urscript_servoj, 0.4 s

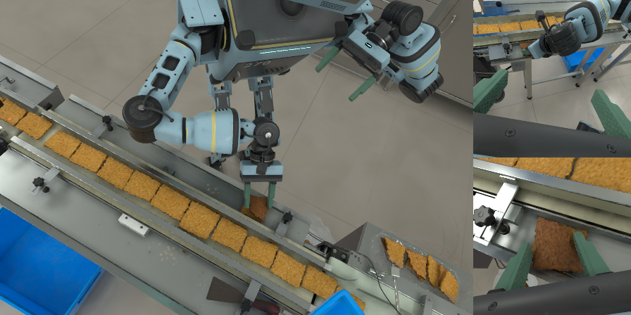R joints 113 42 -88 120 41 -91 -90, 571 -195 26, 65 -16 -74, -23 -97 1, 55. L joints 111 28 -35 128 -90 89 24, 394 32 287, 28 -74 -61, -94 -33 -3, 110. Torso joints 349. Camera 844 -452 829, -46 26 -85, 30 95 12
servoj([1.9800, 0.7410, -1.5379, 2.0866, 0.7240, -1.5801, -1.5739]) # right
rq_move(127) # right
servoj([1.9373, 0.4905, -0.6039, 2.2402, -1.5717, 1.5533, 0.4230]) # left
rq_move(0) # left
set_torso([0.349])

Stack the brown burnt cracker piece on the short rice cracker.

servoj([1.9763, 0.7411, -1.5400, 2.0856, 0.7198, -1.5772, -1.5729]) # right
rq_move(134) # right
